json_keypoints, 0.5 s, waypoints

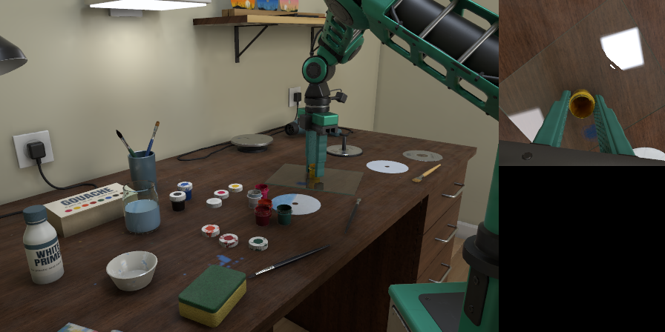R 876 202 25, 0 0 -100, -94 -35 0, 35. Camera -122 421 377, 95 -3 -32, -4 -100 -2
{"arm": {"points": [876.1, 201.7, 145.0, 901.9, 211.1, 25.0, 850.4, 192.2, 24.9]}}

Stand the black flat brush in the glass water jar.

{"arm": {"points": [875.2, 201.7, 150.0, 910.4, 214.4, 30.1, 841.1, 188.9, 29.8]}}
